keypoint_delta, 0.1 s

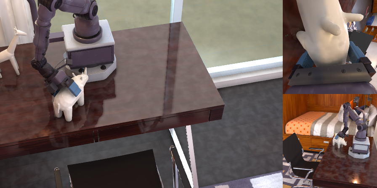R -266 1386 1337, 63 72 -29, 65 -70 -30, 94. Camera 1470, 1 72 70, 100 -2 0

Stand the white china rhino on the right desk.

R498499501500500501500500500
